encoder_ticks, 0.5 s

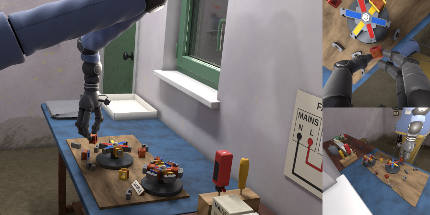R joints 113 0 -114 117 -61 11 -14, 526 155 121, -1 -5 -100, -78 -63 3, 19, tips 0 -22 176, 15 25 179, -15 14 176. Torso joints 642. Base. Camera 142 -1367 690, 40 88 -27, 92 -39 8
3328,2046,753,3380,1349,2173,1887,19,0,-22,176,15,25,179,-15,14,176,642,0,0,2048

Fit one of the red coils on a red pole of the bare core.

3309,2044,734,3371,1360,2152,1877,5,0,-17,174,15,15,176,-15,16,176,642,0,0,2048
